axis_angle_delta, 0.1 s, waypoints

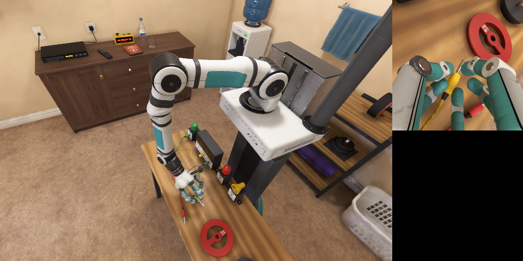R 348 116 67, -34 68 -65, 94 25 -23, 28, tips 0 -21 146, 20 -7 146, 13 17 147, -14 18 147, -21 -7 147. Base. Camera 555 425 931, -32 -60 -73, -91 41 6

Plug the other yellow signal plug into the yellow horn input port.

position: -3.5 2.3 0.4; rotation: 0.00 0.00 1.00 21.5; gripper: 2.6; thumb: 0.0 0.0 0.1; index: 0.1 -0.1 0.1; middle: 0.0 0.1 0.0; ring: 0.2 -0.4 -0.1; little: 0.2 0.3 -0.1
base: 0.0 0.0 0.0
